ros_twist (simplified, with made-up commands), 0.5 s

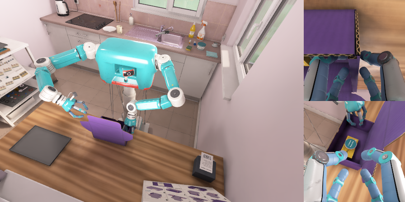R 468 -156 1085, -9 76 -64, 88 -25 -41, 35, tips 0 -25 123, 24 0 123, 0 24 123, -24 0 123. L 448 122 912, 42 -3 -91, -59 75 -29, 30, tips 0 21 124, 23 0 123, 0 -23 123, -22 0 123. Base. Camera 991 290 1840, -69 -5 -72, -16 98 10

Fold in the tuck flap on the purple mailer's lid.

right_twist: {linear: {x: 0.084, y: -0.008, z: 0.067}, angular: {x: 0.79, y: 0.40, z: -0.63}}
right_gripper: {position: 0.036}
right_thumb: {thumb_x: 0.000, thumb_y: 0.000, thumb_z: 0.000}
right_index: {index_x: 0.000, index_y: 0.000, index_z: 0.000}
right_middle: {middle_x: 0.000, middle_y: 0.000, middle_z: 0.000}
right_ring: {ring_x: 0.000, ring_y: 0.000, ring_z: 0.000}
left_twist: {linear: {x: 0.000, y: 0.000, z: 0.000}, angular: {x: 0.00, y: 0.00, z: 0.00}}
left_gripper: {position: 0.001}
left_thumb: {thumb_x: 0.000, thumb_y: -0.018, thumb_z: 0.000}
left_index: {index_x: -0.014, index_y: 0.000, index_z: 0.000}
left_middle: {middle_x: 0.000, middle_y: 0.016, middle_z: 0.000}
left_ring: {ring_x: 0.016, ring_y: 0.000, ring_z: 0.000}
cmd_vel: {linear: {x: 0.000, y: 0.000}, angular: {z: 0.000}}
